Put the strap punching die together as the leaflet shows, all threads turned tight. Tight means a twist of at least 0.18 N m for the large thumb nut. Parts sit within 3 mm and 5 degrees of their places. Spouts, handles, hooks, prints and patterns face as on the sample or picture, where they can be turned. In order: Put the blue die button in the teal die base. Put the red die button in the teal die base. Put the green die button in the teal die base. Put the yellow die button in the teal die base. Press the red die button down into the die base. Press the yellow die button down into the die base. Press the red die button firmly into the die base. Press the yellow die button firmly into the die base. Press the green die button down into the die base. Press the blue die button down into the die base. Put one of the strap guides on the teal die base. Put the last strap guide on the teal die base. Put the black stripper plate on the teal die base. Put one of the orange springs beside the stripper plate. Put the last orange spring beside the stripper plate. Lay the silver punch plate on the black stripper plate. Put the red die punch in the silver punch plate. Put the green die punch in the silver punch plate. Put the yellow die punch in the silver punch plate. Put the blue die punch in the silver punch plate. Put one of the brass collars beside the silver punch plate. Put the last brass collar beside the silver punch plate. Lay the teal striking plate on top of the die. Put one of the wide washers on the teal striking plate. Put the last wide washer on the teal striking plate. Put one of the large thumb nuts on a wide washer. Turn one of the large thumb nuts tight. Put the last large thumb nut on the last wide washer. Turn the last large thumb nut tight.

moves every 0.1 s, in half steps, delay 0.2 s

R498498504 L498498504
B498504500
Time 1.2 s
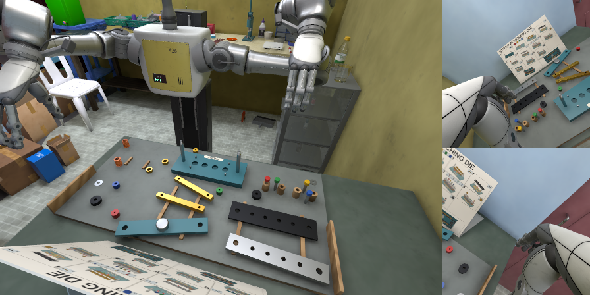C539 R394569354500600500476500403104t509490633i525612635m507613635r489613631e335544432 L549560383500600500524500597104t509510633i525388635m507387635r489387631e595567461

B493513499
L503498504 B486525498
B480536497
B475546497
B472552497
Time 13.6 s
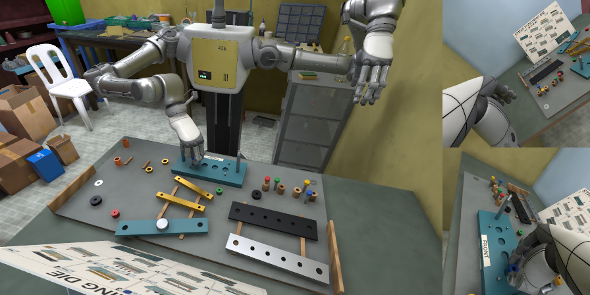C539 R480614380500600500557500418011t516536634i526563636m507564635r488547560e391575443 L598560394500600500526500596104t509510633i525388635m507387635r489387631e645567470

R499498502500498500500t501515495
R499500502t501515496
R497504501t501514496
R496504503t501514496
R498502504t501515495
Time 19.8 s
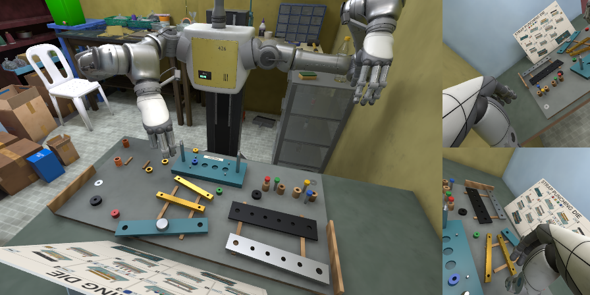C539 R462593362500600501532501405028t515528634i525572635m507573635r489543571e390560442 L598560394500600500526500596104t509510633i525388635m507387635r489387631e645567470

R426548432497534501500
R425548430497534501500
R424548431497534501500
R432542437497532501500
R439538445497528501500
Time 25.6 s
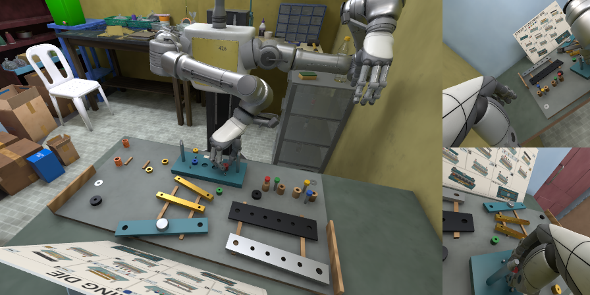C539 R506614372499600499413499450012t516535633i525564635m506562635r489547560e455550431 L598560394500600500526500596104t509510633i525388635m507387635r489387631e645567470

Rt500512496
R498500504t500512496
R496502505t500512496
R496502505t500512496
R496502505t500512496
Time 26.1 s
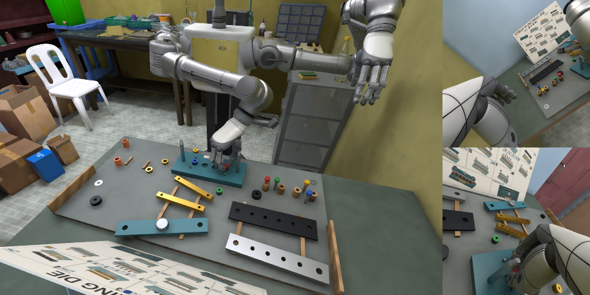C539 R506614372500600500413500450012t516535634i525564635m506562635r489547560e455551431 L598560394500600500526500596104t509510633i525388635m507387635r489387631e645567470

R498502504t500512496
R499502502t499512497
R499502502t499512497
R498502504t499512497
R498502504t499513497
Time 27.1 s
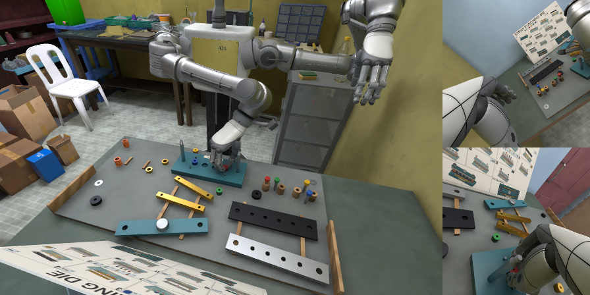C539 R506616373500600500413500450012t516535634i525563635m506562635r489547560e455551431 L598560394500600500526500596104t509510633i525388635m507387635r489387631e646567470

Rt499512496
Rt499512497m500495498
Rt500520493i499490496m500491496
R499504502t501528489i498486494m499487494
R499506502t501528489
R499510502t501529488i497486494m499486493
R496514503t501529489m500487494
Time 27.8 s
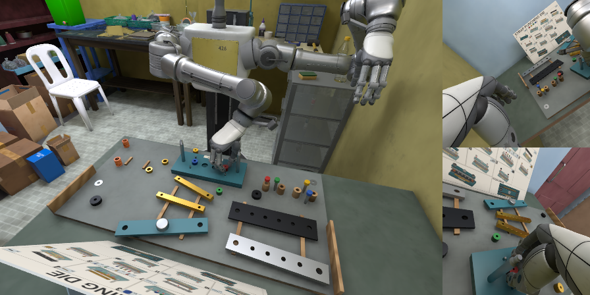C539 R506616373500600500413500450011t516535634i526563635m507561635r489547560e455552431 L598560394500600500526500596104t509510633i525388635m507387635r489387631e645567470

R497516501t501528489i497485494
R497516501t501528489
Rt503529488i497486495m500487493
R499514502t503529488
R499508502t503529488
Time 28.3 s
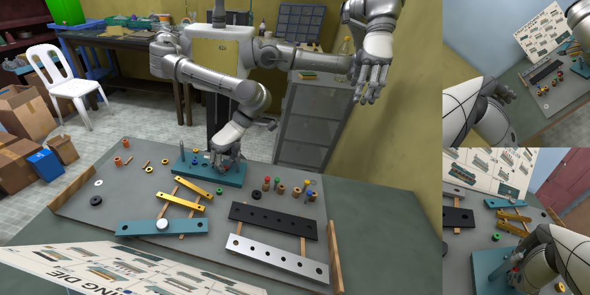C539 R505617373500600499413500450010t516536633i526563635m506561635r489547560e455552431 L598560394500600500526500596104t509510633i525388635m507387635r489387631e646567470

R499504502t503529488
R499500502t503529489
R499496502t503529488
Rt503529488m499486493
R498498504t503528488
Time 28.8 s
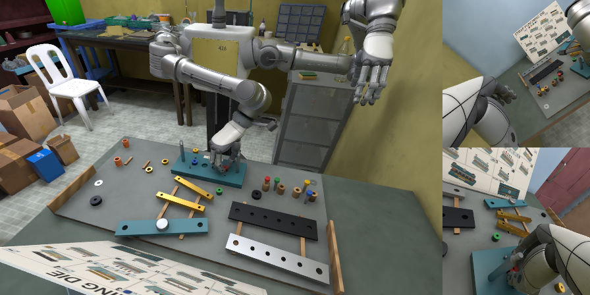C539 R505617373500600500413500450010t516536633i526563635m506561635r489547560e455552431 L598560394500600500526500596104t509510633i525388635m507387635r489387631e645567470

Rt503528488
Rt503528488
Rt503528488
Rt503528488i497484493
Rt503527488
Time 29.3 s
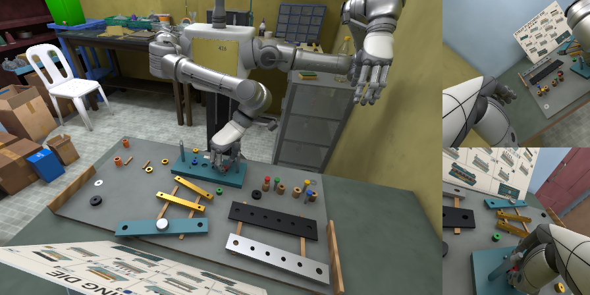C539 R506617373500600500413500450009t516537633i526564635m505560635r489547560e455552431 L598560394500600500526500596104t509510633i525388635m507387635r489387631e646567470

Rt502527489
Rt502527489
Rt502527489
Rt502527489
Rt502521492i497488495m501491495
Rt500507498i499496499m500497499
Rt500499500i500501500m499500500
Rm499500500
R498500504i500501500m500501500
Rt500500499
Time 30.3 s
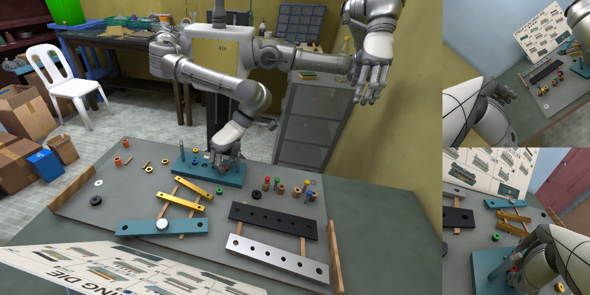C539 R505617373500600500413500450011t516536634i526565635m505560635r489547560e455552431 L598560394500600500526500596104t509510633i525388635m507387635r489387631e645567470

Rt500498500i500503500m500504500
Rt499493500i500507500m500510500r500499503
Rt499492501i499509500m501513500r500499506
Rt499495501i499508500m502508500r500499506
Rt500499501i499506500r500499506
Rr500498505
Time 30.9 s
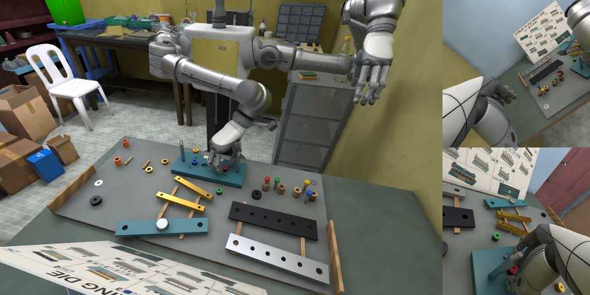C539 R505617373500600500413500450028t515528634i526572635m505572635r489545565e454552431 L598560394500600500526500596104t509510633i525388635m507387635r489387631e645567470

Ri500498500
Ri500496500r500499502
Rt500501500r500500501
R496492503
R496484503
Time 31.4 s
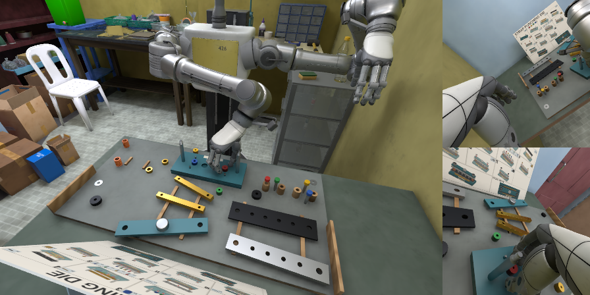C539 R505617373500600500413500450029t515529634i525574635m507573635r489543571e454552431 L598560394500600500526500596104t509510633i525388635m507387635r489387631e646567470

R499466502
R500452500500496500500
R498454495499486502500t500499500e499460506
R495464491500474500500e488466501
R493482486500468500500e475480502
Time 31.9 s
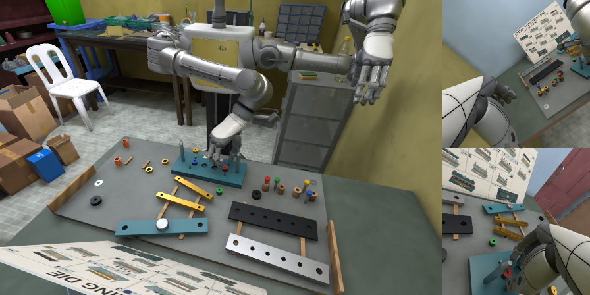C539 R505609372500600500415500448028t515529634i525573635m507573635r489544571e454548431 L598560394500600500526500596104t509510633i525388635m507387635r489387631e645567470

R492498485500464500500
R492506483500462500500
R494506484500462500500
R494506484498464499500
R494504484499464497500
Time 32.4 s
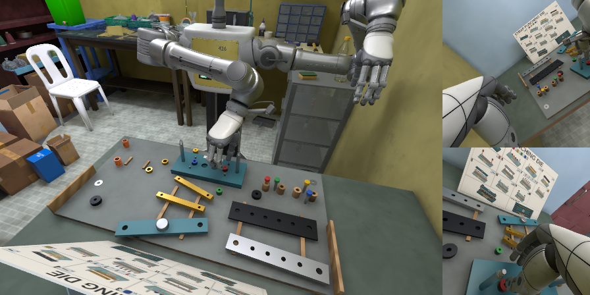C539 R504607368499600500435500424028t515528634i525573635m507573635r489544571e447542431 L598560394500600500526500596104t509510633i525388635m507387635r489387631e646567470

R494504484501462498500
R492506483500462500500
R494506484498464499500
R494506484498464499500
R494504484500462500500
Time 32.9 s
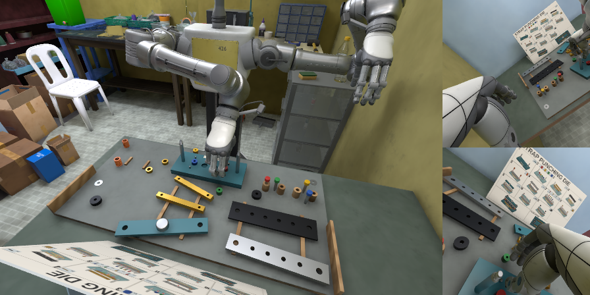C539 R503609363499600500465500406028t515528634i525573635m507573635r489544571e438543430 L598560394500600500526500596104t509510633i525388635m507387635r489387631e646567470

R492506483501462498500
R492506483499464497500
R492506483499464497500
R494506484500464500500
R494504484498464499500
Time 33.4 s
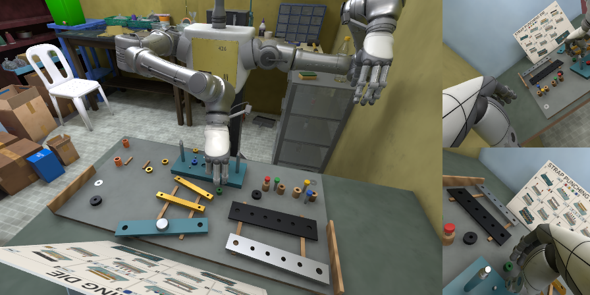C539 R502611358499600500499500400028t515528634i525573635m507573635r489544571e430547430 L598560394500600500526500596104t509510633i525388635m507387635r489387631e646567470

R493504486499464497500
R493506486501466498500
R495516491500476500500
R497522496498488499500
R499514502498496499500
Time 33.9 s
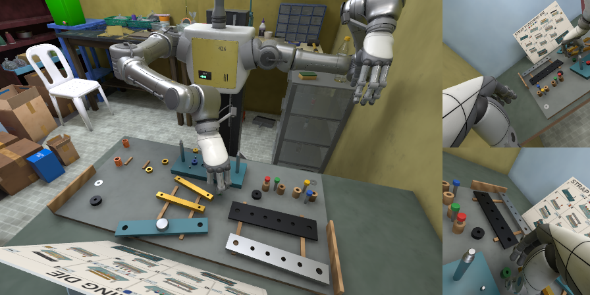C539 R501613353499600500530501405028t515528634i525573635m507573635r489544571e424554430 L598560394500600500526500596104t509510633i525388635m507387635r489387631e646567470

R499504502
R498498504500500500500
R498498504
hold
R499506502
R499514502
R498518504
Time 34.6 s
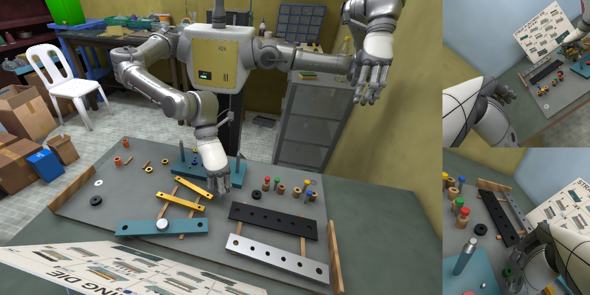C539 R501616352500600500534500406028t515528634i525573635m507573635r489544571e424557430 L598560394500600500526500596104t509510633i525388635m507387635r489387631e645567470

R498514504
R498506504
hold
hold
hold
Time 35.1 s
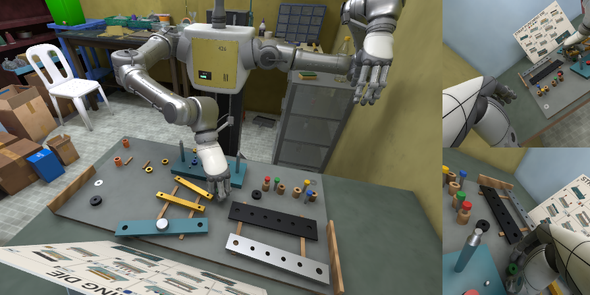C539 R501620352500600500534500406028t515528634i525573635m507573635r489544571e424559430 L598560394500600500526500596104t509510633i525388635m507387635r489387631e645567470

R499498502
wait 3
Rt501504500i500498500m500497500
Rt501506500i500496500m500496500
R499496502m500496500
Rt501505500i500496500m500496500
Rt501505500i500496500m500496500
Ri500496500m500496500
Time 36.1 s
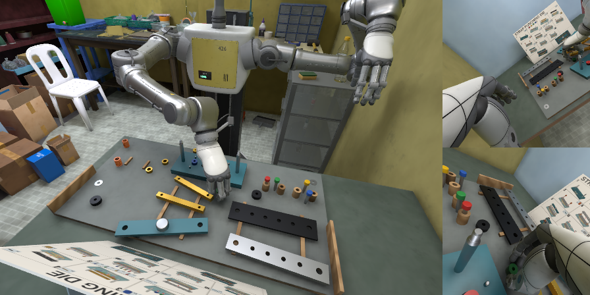C539 R501620352500600500534500406022t516533634i525570635m507570635r489544571e424559430 L598560394500600500526500596104t509510633i525388635m507387635r489387631e645567470

Rt500500499i500501500m500496500
R498498504t500499500i500501500m500496500
Rt500503499i500499500m501500500
Rt501509498i500495499m500499499r500500499
Rt501511498m500499499r500500497
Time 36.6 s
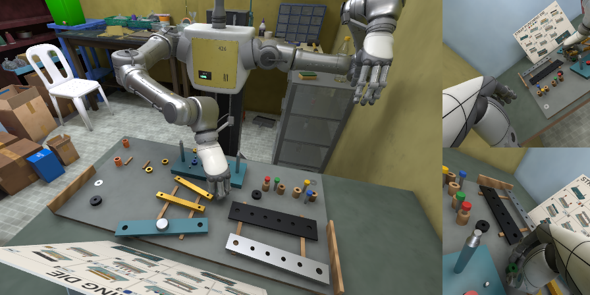C539 R501620352500600500534500406015t516535634i526568635m507565635r489544571e424559430 L598560394500600500526500596104t509510633i525388635m507387635r489387631e645567470

Rt501508498
R498496504t501508498i499495499m500497499r500500497
R498494504t501509497i498494498m500496498r500500497
R498482504t501509497i498493498r500500497
R497466507t501509497r500500497
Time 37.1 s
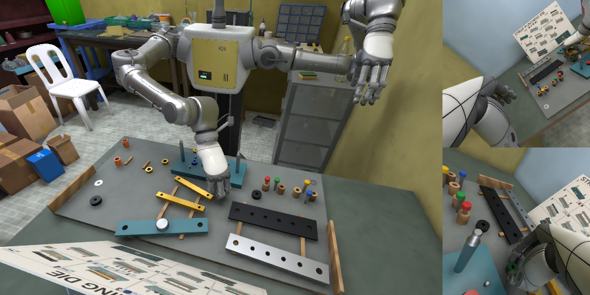C539 R501620352500600500534500406012t516538634i526567636m507565635r489544568e424559430 L598560394500600500526500596104t509510633i525388635m507387635r489387631e645567470

R489460524501506498500t501510497r500501497
R479470545501512498500
R467480566500518500500t501510497i499493498r500501497e453474511
R458486580499524502500t501512497i499492498m500496499
R457490584502526501500t501513496i499491497m500495498r500501498
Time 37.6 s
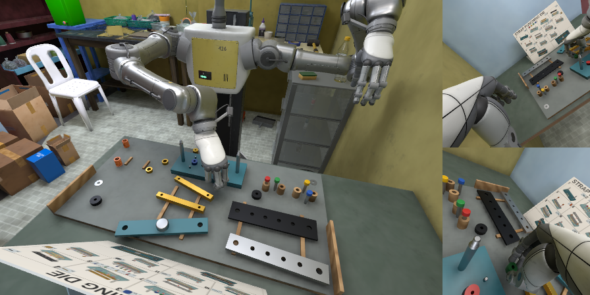C539 R499614357500600500530500404012t516538634i526567636m507564634r489545563e419553431 L598560394500600500526500596104t509510633i525388635m507387635r489387631e645567470

R463492575502522501500t501514496
R474502556502516501500t501514496r500502499
R484514534502510501500t501514496m499495498
R492516518t501514495
R497508507t501514495
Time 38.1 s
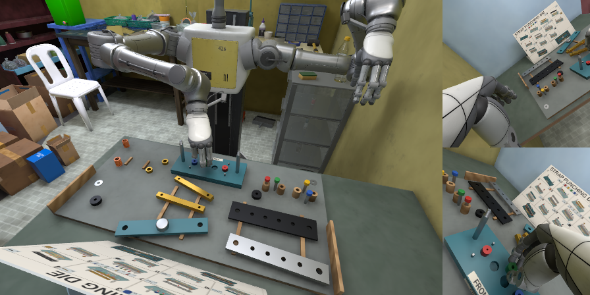C539 R489612375500600499510499401011t516538634i526567635m507564635r489546561e407546436 L598560394500600500526500596104t509510633i525388635m507387635r489387631e646567470

Rt501513495
R499498502502500501500t501513496i498490497
Rt501513496
Rt501513496
R497498505498500499500t501513496m500497499
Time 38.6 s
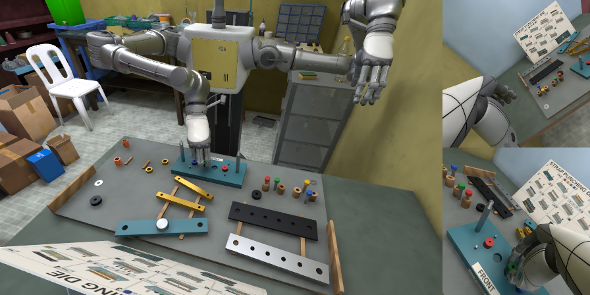C539 R488614377500600500508500400010t517539634i527567636m506563634r489547560e406547436 L598560394500600500526500596104t509510633i525388635m507387635r489387631e646567470

R494500508495500497500t501513496
R494502508495500496500t501513496
Rt501513496
R496502503t501513496
R497504501t501513496
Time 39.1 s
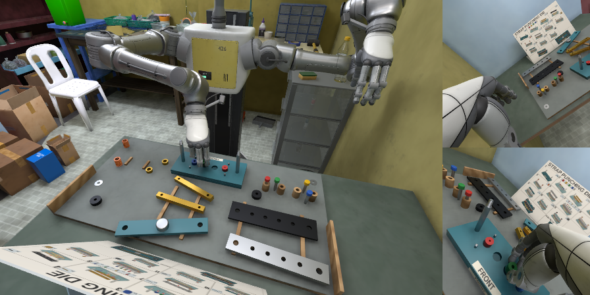C539 R488615378501600498508498400010t517539634i527567636m506563634r489547560e404547436 L598560394500600500526500596104t509510633i525388635m507387635r489387631e645567470

R499504502t501513496
R498502504t501513496i497489497
R498502504t501513496
Rt501512496
R499504502t501512496
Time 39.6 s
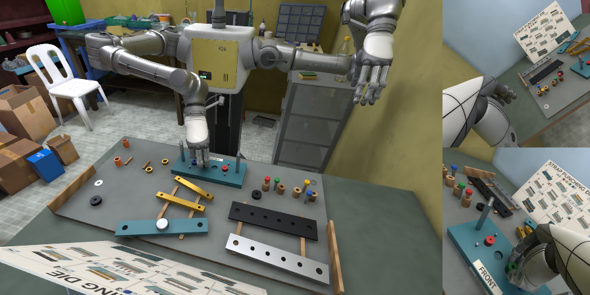C539 R488616378502600498508498400010t517539634i526567636m506563634r489547560e404548436 L598560394500600500526500596104t509510633i525388635m507387635r489387631e645567470

Rt501512496
R498504504t500513496
Rt500513496
Rt500513496
Rt500513496
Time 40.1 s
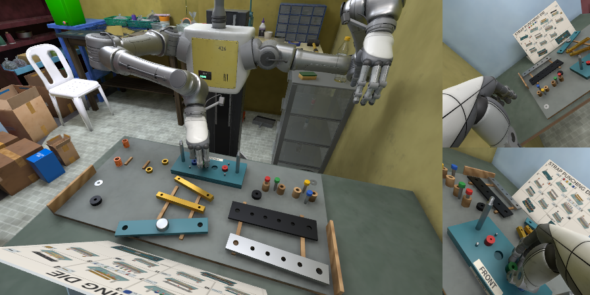C539 R488616378502600498508498400010t517539634i526567636m506562634r489547560e404548436 L598560394500600500526500596104t509510633i525388635m507387635r489387631e645567470

Rt500513496
Rt501520492i498485494m500494497r500499501
Rt502528488i497481493m500490495
R498506504t502529487
R499510502t502528488i496481493r500500499
R499514502t502528488
R499516502t502528488i496480492
R498518504t502528488
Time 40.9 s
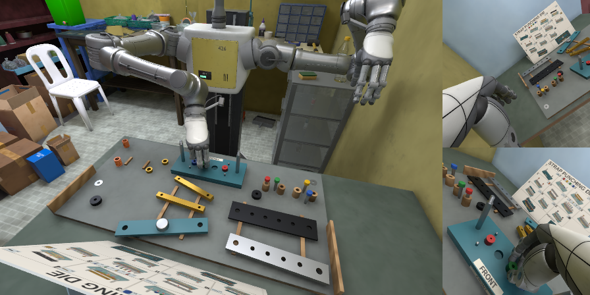C539 R487617378502600498508498400009t517540634i526567636m506562634r489546561e404548436 L598560394500600500526500596104t509510633i525388635m507387635r489387631e645567470

Rt502528488
R499514502t503529487i497483494m499488494
R499510502t503529487
R498504504t503529487m500489495
R498500504t503529487i497482494m501491496
R499498502t503528487m501493496
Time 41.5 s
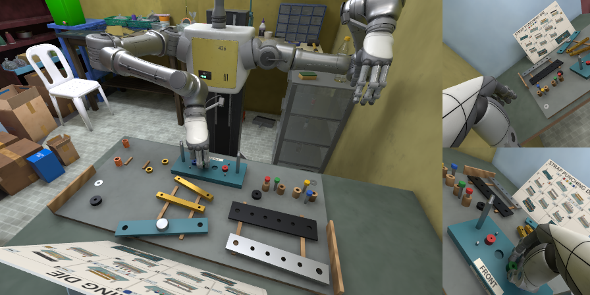C539 R488617378502600498508498400008t517540634i526568636m505560633r489546560e404549436 L598560394500600500526500596104t509510633i525388635m507387635r489387631e645567470

Rt503528487
Rt503528487i496481493
Rt503528487m499492496
Rt502521492i496484495m500495498
R498498504t501511497i498492498m500498499
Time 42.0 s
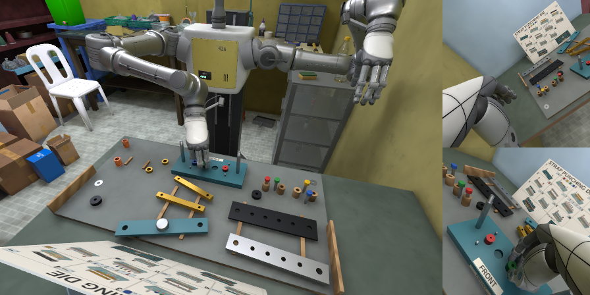C539 R487617378502600498508498400007t517541633i528568636m507560633r489546560e404548436 L598560394500600500526500596104t509510633i525388635m507387635r489387631e645567470

Rt500500499i499500500m501500500
Rt500499500i500500499m500501500
Ri500500499
Rt500499500i500500499m500501500
Ri499500500m500502500
Rt499495500i499504500m500506500r500500501
Rt499491500i499506500m501511501r500498505
Ri498505499m501512501r500499506
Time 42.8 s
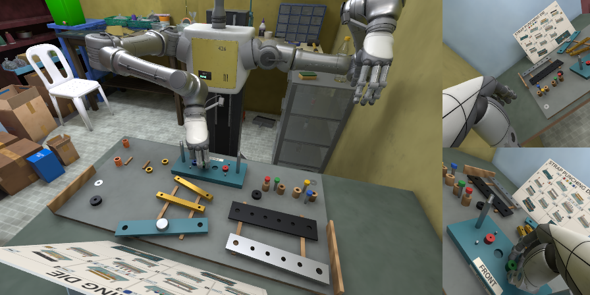C539 R487617378502600499508498400012t517539634i528571636m506562633r489546560e404548436 L598560394500600500526500596104t509510633i525388635m507387635r489387631e645567470

R499498502i499500500m500507502r500499506
Rt500497501i499497500m500502501r500499506
Ri500496500m500499501r500499505
hold
Rm500499500
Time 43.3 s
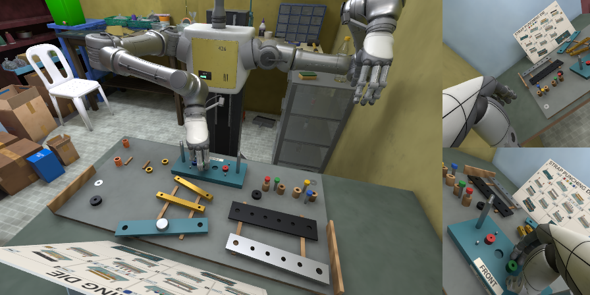C539 R488617378502600499508498400029t515530634i526575636m507574635r489544567e404548436 L598560394500600500526500596104t509510633i525388635m507387635r489387631e646567470

R498496504r500500501
R498488504t500499500
R499474502
R499456502
R497438505500508500500
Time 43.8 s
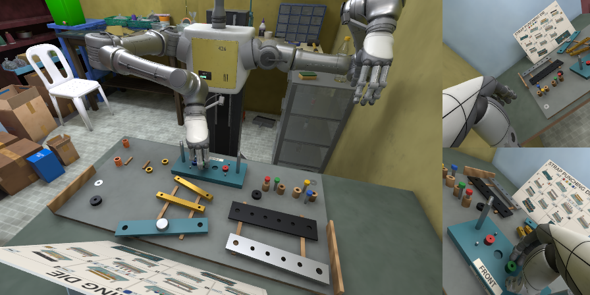C539 R488615378502600499508498400028t515529634i526573635m507573635r489544571e404547436 L598560394500600500526500596104t509510633i525388635m507387635r489387631e646567470

R496426509500520500500
R494438513500528500500
R494466517500534500500
R494486517500538500500
R492494516502538501500
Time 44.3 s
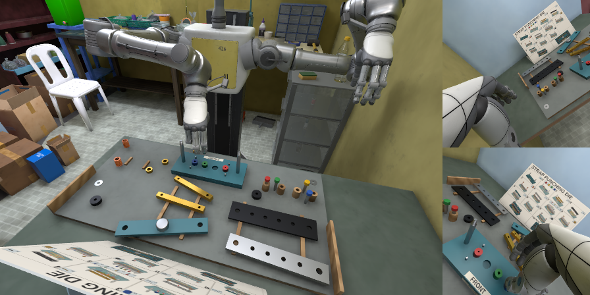C539 R487600380502600498493498400028t515529634i526572635m507573635r489544571e406538438 L598560394500600500526500596104t509510633i525388635m507387635r489387631e645567470

R492496516502538501500
R494498517501540503500
R494496517499540502500
R494496517500538500500
R492496516502538501500
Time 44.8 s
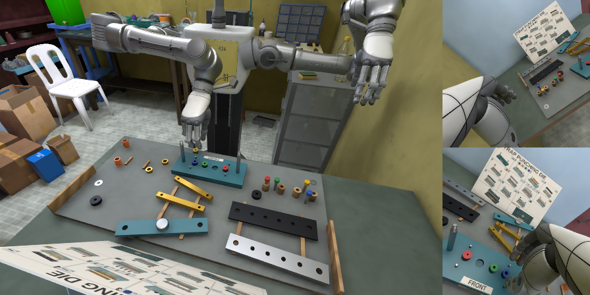C539 R485599383501600498458499409028t515529634i526572635m507573635r489544571e413534436 L598560394500600500526500596104t509510633i525388635m507387635r489387631e646567470

R492496516502538501500
R494496517500538500500
R494496517500538500500e536476499
R494496517502538501500e542458504
R494494517502538501500e546456506
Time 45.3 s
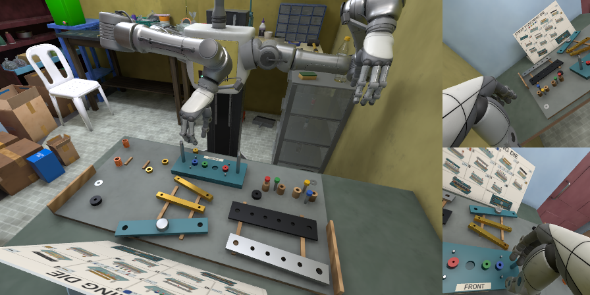C539 R484599387501600498429500430028t515529634i526572635m507573635r489544571e420533435 L598560394500600500526500596104t509510633i525388635m507387635r489387631e645567470

R492496516502538501500e540472503
R492494516502538501500e536476503
R492496516500538500500e539472507
R492496516500538500500e539474507
R492494516502538501500e533482504
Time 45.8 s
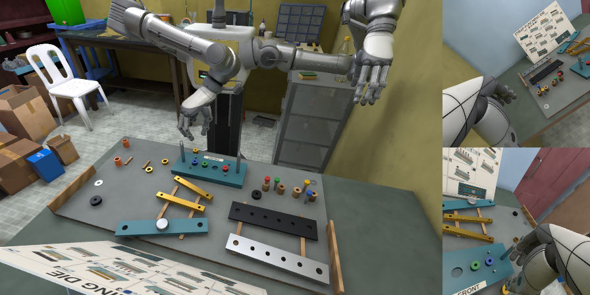C539 R482598391500600499408500460028t515529634i526572635m507573635r489544571e430523436 L598560394500600500526500596104t509510633i525388635m507387635r489387631e646567470

R492494516503538499500e530486503
R492496516501538498500e529486505
R492496516500538500500e527490504
R492502516500538500500e521502499
R494514517502538501500
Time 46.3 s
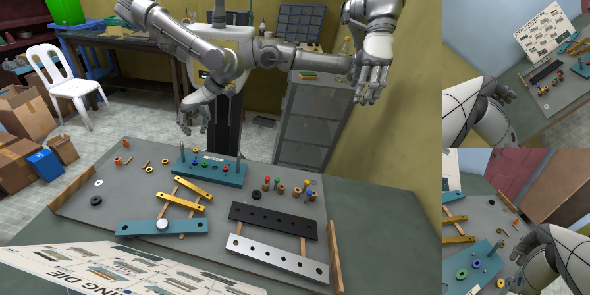C539 R480597395500600499400500495028t515529634i526572635m507573635r489544571e437517438 L598560394500600500526500596104t509510633i525388635m507387635r489387631e645567470

R493540515502534501500
R495574511501526498500
R496584509501516498500
R497568505500508500500
R498540504
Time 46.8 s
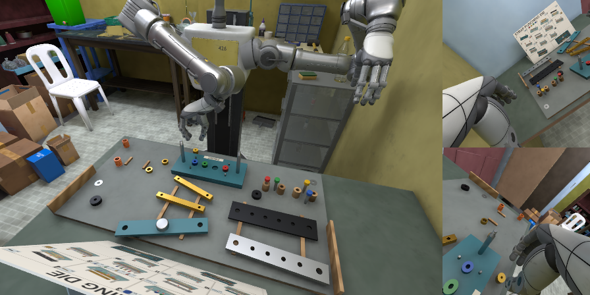C539 R479609398500600500403500524028t515529634i526572635m507573635r489544571e440523436 L598560394500600500526500596104t509510633i525388635m507387635r489387631e645567470

R498516504
hold
hold
hold
R499506502
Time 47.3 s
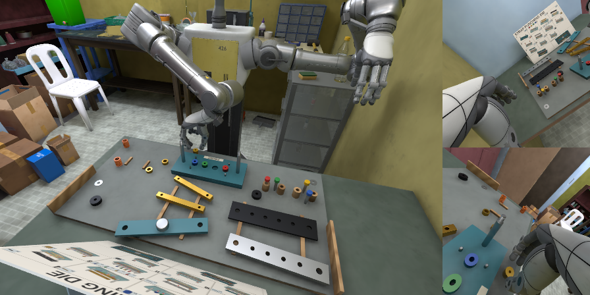C539 R479616398500600500404500526028t515529634i526572635m507573635r489544571e440530433 L598560394500600500526500596104t509510633i525388635m507387635r489387631e645567470

R498514504
R498518504
R498516504
hold
hold
R499498502
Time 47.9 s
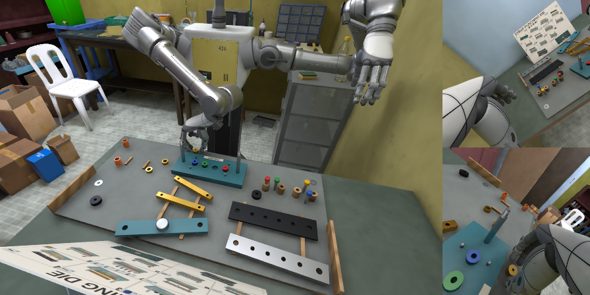C539 R479619398500600500403500526028t515529634i526572635m507573635r489544571e441532433 L598560394500600500526500596104t509510633i525388635m507387635r489387631e646567470

hold
Rt500502500i500498500m500498500
Rt501505500i500495500m500495500
Rt501505500m500495500
R498498504t501505500i500495500m500495500
Rt501504500i500495500m500495500
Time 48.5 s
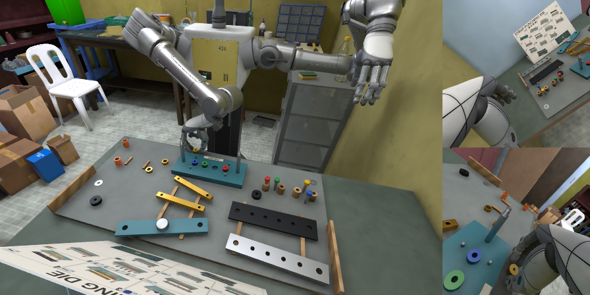C539 R479620398500600500403500526022t515531634i526569635m507569635r489544571e441532433 L598560394500600500526500596104t509510633i525388635m507387635r489387631e645567470

Rt501504500i500495500m500495500
Rt500499500i500495500m500499500
Rt500501500i499499500m500498500
Rt501507498i499498499m500496498r500500499
Rt501513496i499496498m499494497r500500497
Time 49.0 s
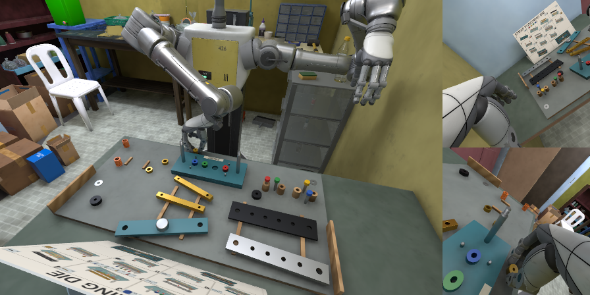C539 R479620398500600500403500526015t516534635i526563636m507565636r489544571e440532433 L598560394500600500526500596104t509510633i525388635m507387635r489387631e645567470

Rt501512496
R499496502t501511497r500500497
R499490502t501510498m500494498r500500497
R499474502500498500500t501510498i499495499r500500497
R503460499500494500500t500510497r500500497
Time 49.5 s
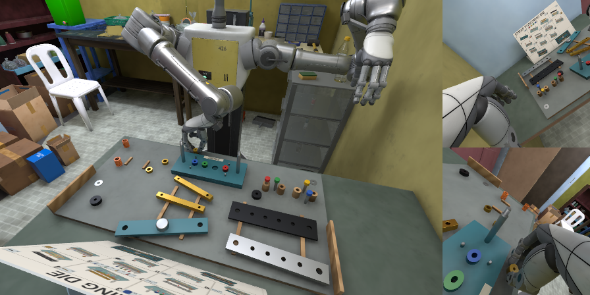C539 R479620398500600500403500526012t516536634i526563635m506565635r489544568e441532433 L598560394500600500526500596104t509510633i525388635m507387635r489387631e645567470

R508464493500484500500t500510497r500501497
R512476484500474500500t500510497r500501497
R516486479500466500500t500510497r500501497
R516492479500464500500t500510497r500501497
R516492479500464500500t500510497
